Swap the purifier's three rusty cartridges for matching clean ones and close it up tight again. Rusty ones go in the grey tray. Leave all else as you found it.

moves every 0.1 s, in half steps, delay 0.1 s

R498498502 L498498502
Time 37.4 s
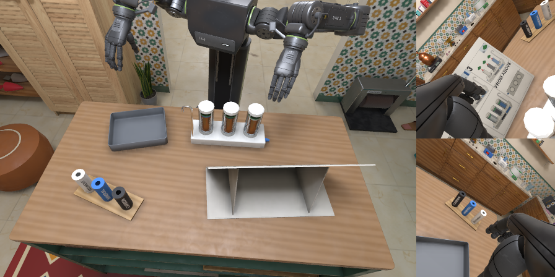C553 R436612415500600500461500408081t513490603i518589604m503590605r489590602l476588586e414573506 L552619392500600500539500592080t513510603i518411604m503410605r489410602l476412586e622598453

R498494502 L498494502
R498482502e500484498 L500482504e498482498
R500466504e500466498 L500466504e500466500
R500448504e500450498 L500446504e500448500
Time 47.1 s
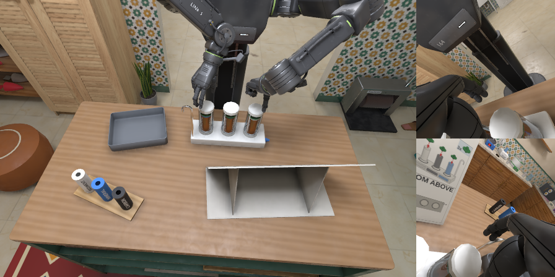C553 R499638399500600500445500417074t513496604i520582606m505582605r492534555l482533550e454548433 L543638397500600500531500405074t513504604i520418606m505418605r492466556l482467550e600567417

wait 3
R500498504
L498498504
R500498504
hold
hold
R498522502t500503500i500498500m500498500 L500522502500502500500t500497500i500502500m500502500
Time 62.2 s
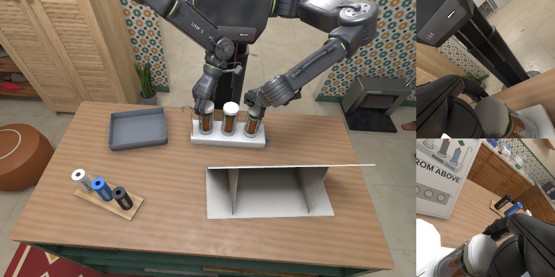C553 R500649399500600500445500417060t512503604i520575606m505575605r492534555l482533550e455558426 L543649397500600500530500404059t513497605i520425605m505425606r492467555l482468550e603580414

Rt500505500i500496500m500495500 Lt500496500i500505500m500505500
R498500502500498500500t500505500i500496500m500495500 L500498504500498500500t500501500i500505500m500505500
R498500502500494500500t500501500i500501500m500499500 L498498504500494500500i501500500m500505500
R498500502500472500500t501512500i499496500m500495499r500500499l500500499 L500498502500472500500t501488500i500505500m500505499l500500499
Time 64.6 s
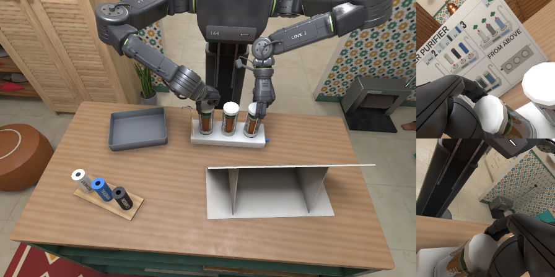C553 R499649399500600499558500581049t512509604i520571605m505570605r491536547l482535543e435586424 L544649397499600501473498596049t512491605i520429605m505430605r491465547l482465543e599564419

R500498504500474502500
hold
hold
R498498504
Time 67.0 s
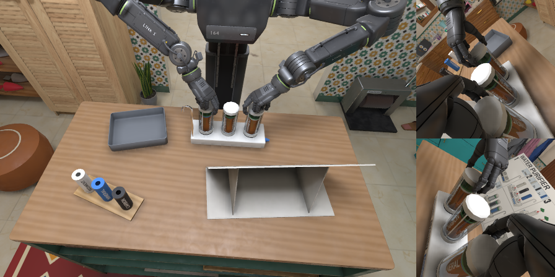C553 R499650400499600502569502428061t513502604i520576606m505576605r492534555l482533550e423566438 L543649397501600500600499508062t513498605i520423606m505424606r492467555l482467550e629584430

R500496498496620498500e527536456 L500498502500620502500e451546453
R502496498496628498500 L500498502502628502500
R502496500496628500500e594488438 L500498502502630502500e420518439
R502498502498628500500e629452445 L498500504502630502500e404488440
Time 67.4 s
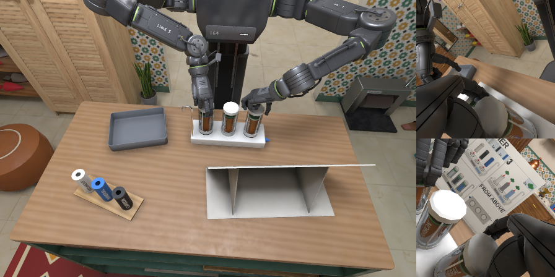C553 R499649399501600501507501400061t513502604i520576606m505576605r492534555l482533550e430571431 L544649396501600500582500442062t513498605i520423606m505424606r492467555l482467550e620590422

R500498502498618502500e648426460 L498498504500620500500e398460447
R500498504498602504500e641424479 L498498504500604500500e393428459
R498496504498570504500e602446491 L500496502500570498500e418432475
hold
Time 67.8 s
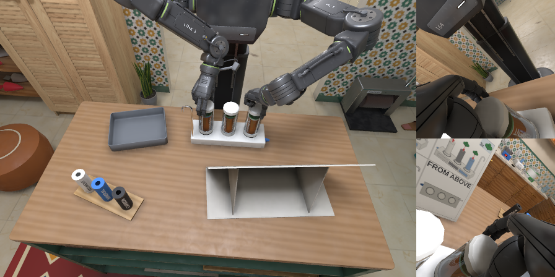C553 R500649399501600500450500413061t513502604i520576606m505576605r492534555l482533550e451560426 L543649397499600501534501406062t513498605i520423606m505424606r492467555l482467550e605582414

hold
R498500502
hold
hold
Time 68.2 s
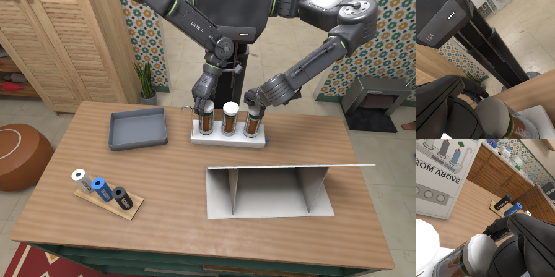C553 R499649399500600500445500417061t513502604i520576606m505576605r492534555l482533550e454558426 L543649397500600501528501404062t513498605i520423606m505424606r492467555l482467550e602579414

Rt500506500i500496500m500495500e506494502 Lt500497500i500504500m500505500
hold
Ri500496500m500495500e506490504 L500500502498498500500t500497500i500504500
Rt500500501i500496500m500495500 Lt500497500i500504500m500505500
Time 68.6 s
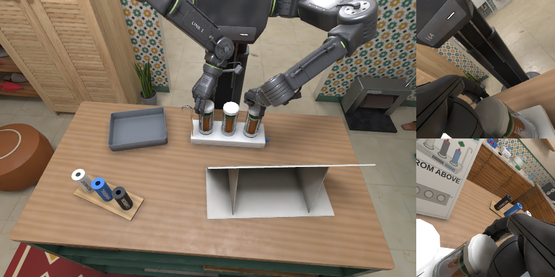C553 R499649399500600500445500416054t513506604i520573606m505572605r492534555l482533550e455557426 L543649397500600500529500404056t513496605i520427606m505428606r492467555l482467550e602579414

Rt500499500i500496500m500500499 Lt500501500i500504500m500506500
R500500502500494500500t500502500i499500500m500499500 L500498502500494500500i500504500m500502500
R500500502500472500500t501515499i499496500m500494499r500500499l500500499 L500498502500472500500t500495500i500502500m500503499
R500498502500444500500t501526496i499489499m500488498r500500497l500500498e461494517 L500498502500444500500t501481499i499507500m500509498r500499499l501500498e537496516
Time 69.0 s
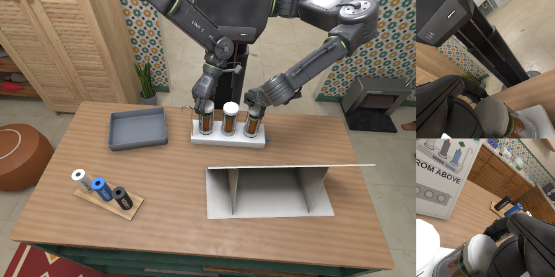C553 R499649399500600500449500414053t513506605i520572606m505571605r492534555l482533550e454557427 L543649397500600500533500406054t513496605i520430606m505430606r492467555l482467550e603579414

R500498502502410500500t502533493i499483498m500484496l501500498e419508523 L500498502500410500500t502470496i498513499m500515496r500500497e568508530
R500498502502386500500l501500498e370544531 L500498502500386500500t502468494i498515498m500516496e593518542
R498498504500372498500t502533493i499483498m500483496r500500498l501501498e334586539 L500498502500370500500t503468493i499517497m500518495r500500498l501500498e602522555
R498498504498366498500r500500498e333606549 L500498502500364502500r500500498
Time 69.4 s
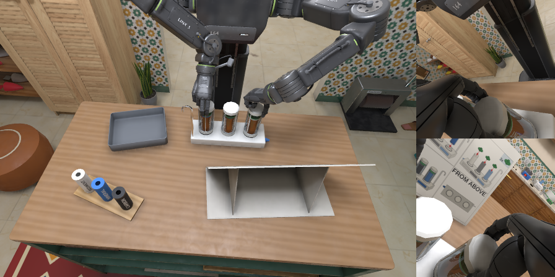C553 R500649399499600502503502400050t512508605i520570605m505570605r492534552l482533547e437562431 L543649396502600500579499439049t512493605i520431606m505430605r492467552l483467548e616581420

R498498504498368498500r500500498l500500498e365594555 L500496502498364502500r500500498l500500498e576486557
R498498504500370498500t502532492r500500498l500500498e403572548 L502498504498368502500r500500498l500500498e558478554
R498498504500382498500e444538536 L502498504498380502500e533462540
R498498502500394496500i498482498m499482496r500501498l500500498e471522520 L500498504498392504500r500500498l500499498e512456527
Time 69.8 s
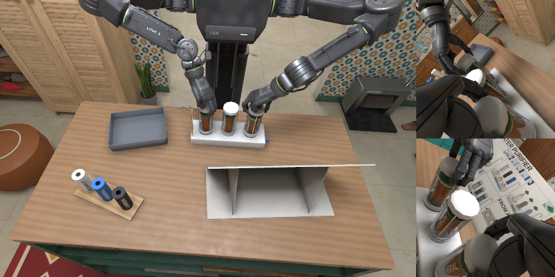C553 R499649399498600501564502423049t513509605i520571605m505571605r492534550l482534545e421573437 L543649396502600500600498501049t513492605i521430605m506430605r492467550l482467546e625579428

R500498500498404496500e480540505 L500498506500402502500
R500498500500402498500e486568493 L500498506500402502500
R500498500500396498500 L498498506500396500500m499519495r500499499l500499499
R500498502502386498500t500530493r500501499l500501499 L498498504498384500500
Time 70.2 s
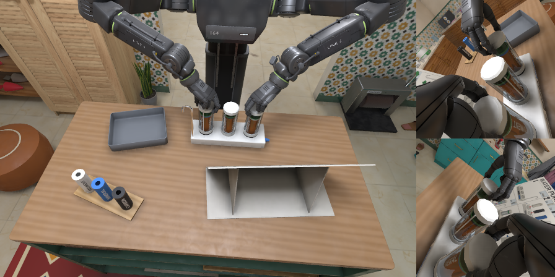C553 R499649399498600499597502477049t515510605i520572605m504571605r492535548l482534544e416583439 L543649397501600502579498561049t511491604i521430605m505429605r492467549l482466544e626573431

R502498504502376498500 L500496502496372500500e461522456
R502498504504368498500t498530493i499480497e560544440 L500496502496364500500t506471494r499499499l500499499e430508440
R500498504504362498500e580524431 L498496502496362500500e390470435
R500496504504366500500e594494432 L498496504496366500500e358432443
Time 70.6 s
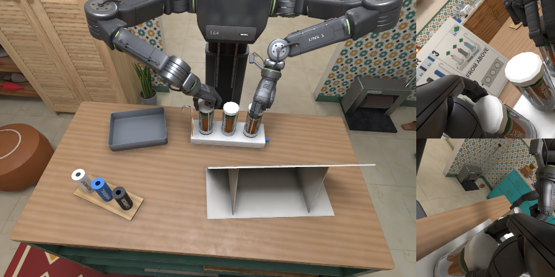C553 R499649399500600499588501547049t514510605i520571605m504571605r492535548l482535543e423591431 L544649396499600502517498599049t513491605i521429605m505429605r491465548l482465543e618575423

R500496504502376500500e600464439 L498496504498378498500e341406462
R500496504502402500500e593442454 L498496504498402496500i497518497r500499499e360414481
R500496504502440500500 L498496504498438496500
hold
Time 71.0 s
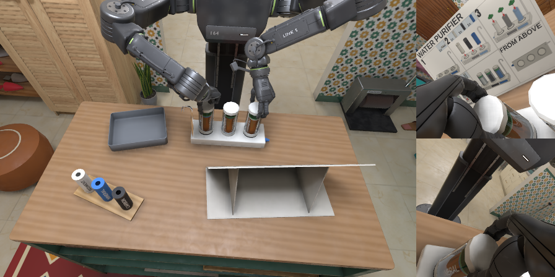C553 R499649399501600500547500588049t512509605i520571605m504571605r492535548l482535543e437585423 L543649396499600500459499591049t514492605i520430605m505430605r491465547l482465543e596562419

R500498504500492502500
R500498504
hold
Lt501470494i499518498r500499500
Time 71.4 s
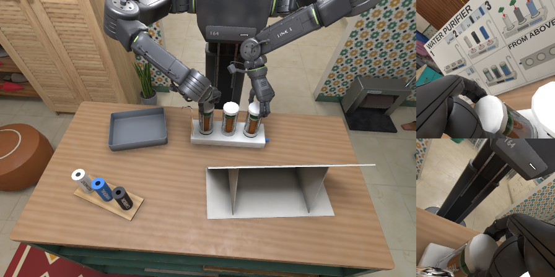C553 R499649399500600500544500590049t512509605i520570605m504571605r492535548l482535543e438583422 L544649396499600500455500589049t514492605i520430605m505430605r491464547l482465543e594561419

hold
hold
R500496504
hold
Lt500470493
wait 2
R498496504500502500500t500518497i499490499m501490498 L498496504500504500500t500483498i499510499m500511498e492488505
R498496504500506500500t500502500i500499500m500499500 L498496504500508500500t500498500i500501500m500501500e492484507
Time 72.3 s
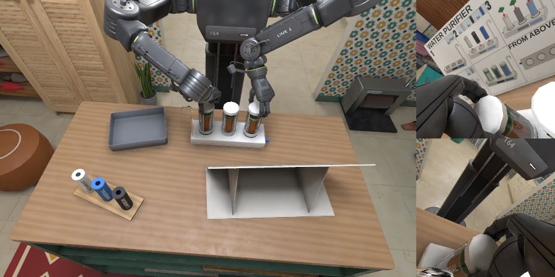C553 R499649399500600500544500590050t512508605i520570605m505571605r492535548l482535543e438583422 L543649396499600500455500589050t514492605i520429605m505430605r491464547l482465543e594560419

R498496504500520500500t500499500i500501500m500501500 L498496504500520500500t500501500i500499500m500499500e503484510
R498496504500538500500t500499500i500502500m499502500 L498496504500536498500t500501500i500499500m500499500
R500498502500566500500t501499500i500502500m500502500e460490525 L500498504500560498500t500502500i500499500m500499500
R500498502500592500500t501499500i500503500m500502500 L500498504500582500500t500502500i500498500m500498500e580516521
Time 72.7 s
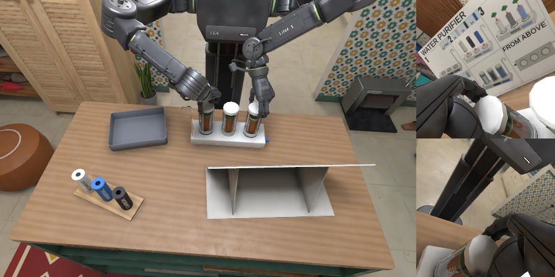C553 R499649399500600500560500580055t511505604i520573605m504573605r492535548l482535543e434583424 L543649397500600501472499596054t514494605i520427605m504427606r491464547l482465543e596558421

R500498502500616500500t502493500i500506500m500506500r500500501l500499502e425492551 L498498504500604500500t500506500i500494500m501494500r500500501l500501501e624554526
R500498502500630500500t501495500i500505500m500505500r500499503l500499505 L500498504500618502500t499504500i500495500m501494499r500502505l500502504e649594534
R500498502500636498500t501497500i500502500m500502500e432472563 L502500502498622502500t499502500i500498500r500501504l500501503e651610544
R500498502498634498500t500501500i500499500m501499500r500498503l500500502e450460555 L504498500498620502500i500502500m500501500r500502506l501502503e630604550
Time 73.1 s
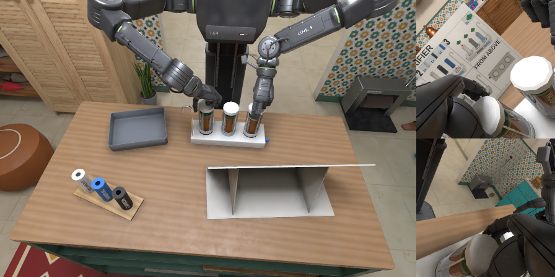C553 R499649399498600500597502524065t512501604i520578605m505578605r492535550l482533547e423579433 L543649397501600502533498594064t513499605i520422605m505421605r492465550l481466545e617569426

R502496504498616496500r500499505l500500501 L506498498498602502500l501501504
R502496504498592496500l500500501 L504498498498582502500r500501504e550544529
R502496504498572496500m500499500e539408511 L502498498498566502500r500500502e529526518
R500498504500564498500l501499502e559402506 L500500500500558502500
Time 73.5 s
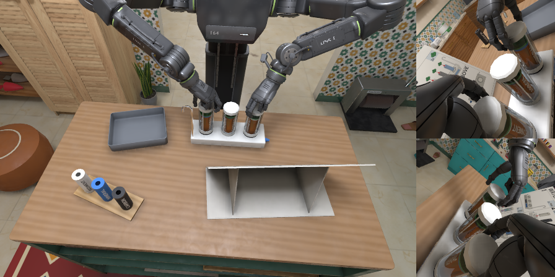C553 R499649399499600500594501466062t512502605i520577605m505577605r492533555l481533548e422568439 L543649397501600501576499565062t513498605i520424605m505423606r492466555l482467549e629578431

R501498508502564500500l501499502e532446504 L500500502500560502500l500500501
R501500508502582500500 L500498502500574502500e502516498
R500498504500604500500l500500501 L498496500500592502500
R498496496496624498500 L496498500500610502500
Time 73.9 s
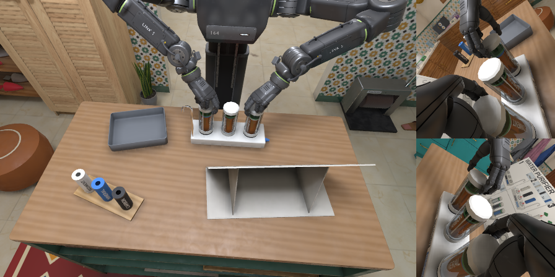C553 R499649401498600502571503430063t512502605i520577605m505577605r492534555l482532550e424565439 L544649397501600501595498531062t513498605i520424605m505424606r492466555l482467550e630581431

R497494492494638498500e533540452 L496498500500622502500
R500494496494644498500e572516437 L498498502500628504500
R504496500496644500500e618474434 L500496504500630504500
R504498502496634500500e647440446 L498498504502632504500
